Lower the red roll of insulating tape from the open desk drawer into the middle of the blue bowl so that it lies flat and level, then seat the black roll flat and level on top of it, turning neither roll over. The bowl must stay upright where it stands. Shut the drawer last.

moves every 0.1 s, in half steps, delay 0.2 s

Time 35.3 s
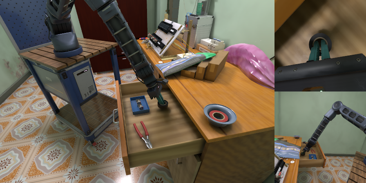C534 R526627406543589485466500406008e442463416

R499392426e488410565
R508396418e501422571
R516400411e512438573
R526404409e522454569
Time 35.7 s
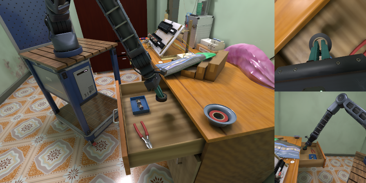C534 R524608396543589485466500406008e440447428

R534410406e527472559
R543418402e532490546
R552428401e534508530
R563436399e539524515
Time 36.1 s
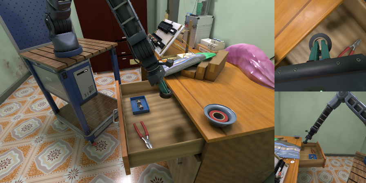C534 R528592381543589485466501406008e445441440

R571448401e540540503
R581460401e546558489
R591472405e548574478
R597486410
